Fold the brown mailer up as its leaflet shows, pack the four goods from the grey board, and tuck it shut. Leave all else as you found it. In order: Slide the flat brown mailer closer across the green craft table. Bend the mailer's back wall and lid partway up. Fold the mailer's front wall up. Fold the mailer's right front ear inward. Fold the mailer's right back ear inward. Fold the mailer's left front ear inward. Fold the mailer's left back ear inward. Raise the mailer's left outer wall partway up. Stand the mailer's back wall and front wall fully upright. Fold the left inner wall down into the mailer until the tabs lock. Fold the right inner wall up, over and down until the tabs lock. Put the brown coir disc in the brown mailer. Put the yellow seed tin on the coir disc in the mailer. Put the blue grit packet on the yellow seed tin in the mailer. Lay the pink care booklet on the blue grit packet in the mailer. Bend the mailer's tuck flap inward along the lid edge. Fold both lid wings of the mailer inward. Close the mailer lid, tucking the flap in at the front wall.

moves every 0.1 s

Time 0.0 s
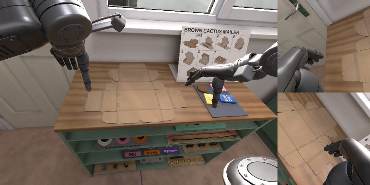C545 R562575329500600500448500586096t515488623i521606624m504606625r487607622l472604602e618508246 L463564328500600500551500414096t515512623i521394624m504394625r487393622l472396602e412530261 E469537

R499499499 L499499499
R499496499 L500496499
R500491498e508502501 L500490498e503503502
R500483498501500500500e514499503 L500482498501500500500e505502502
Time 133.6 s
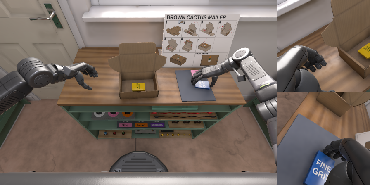C556 R594648363500600500401500515087t515496624i521597625m504599625r487599622l473596606e607586288 L447614341534594502481509402056t515488624i521418625m504417625r488417622l472416609e373582259 E500555

Rt500505500i500495500m500495500r500496500l500499501
Rt500505500i500495500m500495500r500496500l500496502
Rt500505500i500495500m500495500r500495500l500491503
Rt500505500i500495500m500495500r500495500l500494502
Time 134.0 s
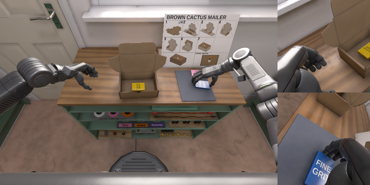C556 R594648363500600500401500515078t515500624i521592625m504594625r488594622l473589609e607586288 L447614341534594502481509402056t515488624i521418625m504417625r488417622l472416609e373582259 E500555

Rt499500500i500501500m500495500r500495500l500497501
Ri500501500m500495500r500495500l500495500
Rt500507500i500496500m501500500r500495500l499500500
Rt500515501i500493501m500499500r500499500l500502500
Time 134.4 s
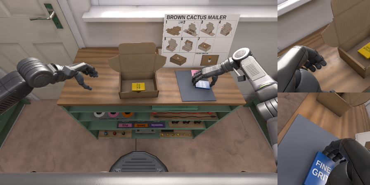C556 R594648363500600500401500515077t516500624i521591625m504592625r487591622l472587609e607586288 L447614341534594502481509402056t515488624i521418625m504417625r488417622l472416609e373582259 E500555

Rt500520501i500491501m500498500
R500496499t500518501e504496500
R500482499t500516500m500496500l500499500
R500468499i500490500
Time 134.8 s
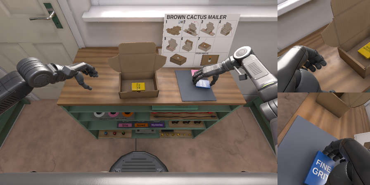C556 R594644362500600500401500515075t516502625i521592626m504592625r487592622l473588609e609584288 L447614341534594502481509402056t515488624i521418625m504417625r488417622l472416609e373582259 E500555

R500471499
hold
R500497499
hold
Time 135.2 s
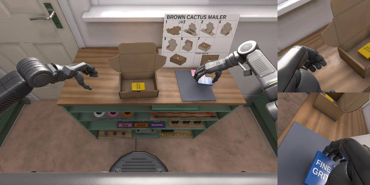C556 R594639362500600500401500515075t516502625i521591625m504592625r487592622l473588609e611582287 L447614341534594502481509402056t515488624i521418625m504417625r488417622l472416609e373582259 E500555

hold
R484485493500498500500
R466472488500496500500
R450470486500495500500
